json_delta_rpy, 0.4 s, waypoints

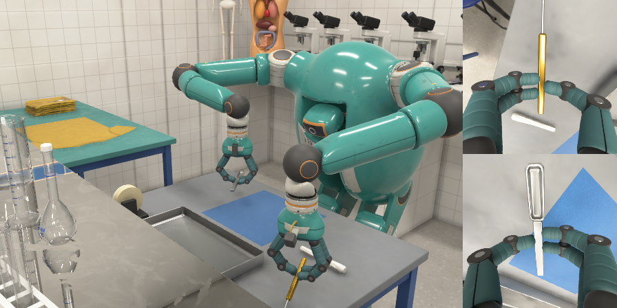R 368 -126 54, 0 1 -100, -63 78 1, 8, tips 0 -15 129, 12 10 130, -12 10 130. L 593 320 53, -1 1 -100, 40 -91 -1, 5, tips 0 13 129, 12 -8 130, -12 -8 130. Base. Camera 1178 817 556, -61 -73 -31, -77 64 -1

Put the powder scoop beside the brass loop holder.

{"right": {"position": {"x": 23.7, "y": 75.5, "z": -0.1}, "rotation": {"roll": -0.1, "pitch": -0.2, "yaw": 28.6}, "grip": 0.00, "thumb": {"thumb_x": 0.0, "thumb_y": 4.4, "thumb_z": -2.1}, "index": {"index_x": 0.0, "index_y": -3.6, "index_z": -1.7}, "middle": {"middle_x": 0.0, "middle_y": -2.9, "middle_z": -1.1}}, "left": {"position": {"x": -54.0, "y": -38.2, "z": 1.1}, "rotation": {"roll": -0.3, "pitch": 0.3, "yaw": 17.4}, "grip": 0.00, "thumb": {"thumb_x": 0.0, "thumb_y": -4.2, "thumb_z": -2.5}, "index": {"index_x": 0.0, "index_y": 4.0, "index_z": -2.3}, "middle": {"middle_x": 0.0, "middle_y": 3.0, "middle_z": -1.6}}, "base": {"forward": -0.1, "left": 0.0, "turn_left": 0.0}}
